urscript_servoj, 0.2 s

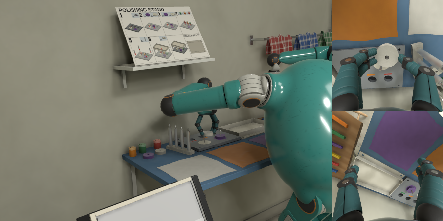R joints 111 69 -80 110 102 -86 -73, 464 -180 181, -1 0 -100, -73 68 1, 126, tips 0 -75 146, 12 74 147, -12 74 147. L joints 70 68 -43 115 -96 99 155, 442 239 98, -2 -1 -100, -9 100 -1, 44, tips 0 31 145, 12 -30 147, -12 -30 147. Torso joints 430. Base. Camera -974 928 558, 93 -31 -21, -33 -94 -7
servoj([1.9328, 1.2128, -1.3897, 1.9234, 1.7849, -1.4999, -1.2663]) # right
rq_move(0) # right
set_thumb([0.000, -0.075, 0.146]) # right
set_index([0.012, 0.074, 0.147]) # right
set_middle([-0.012, 0.074, 0.147]) # right
servoj([1.2258, 1.1815, -0.7517, 2.0103, -1.6822, 1.7263, 2.7076]) # left
rq_move(165) # left
set_thumb([0.000, 0.031, 0.145]) # left
set_index([0.012, -0.030, 0.147]) # left
set_middle([-0.012, -0.030, 0.147]) # left
set_torso([0.430])
set_base([0.000, 0.000, 0.0000])

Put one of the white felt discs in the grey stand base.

servoj([1.2870, 1.1076, -0.7840, 1.8705, -1.7221, 1.7363, 2.5870]) # left
rq_move(195) # left
set_thumb([0.000, 0.022, 0.144]) # left
set_index([0.012, -0.024, 0.146]) # left
set_middle([-0.012, -0.024, 0.146]) # left
set_base([0.000, 0.000, -0.0001])
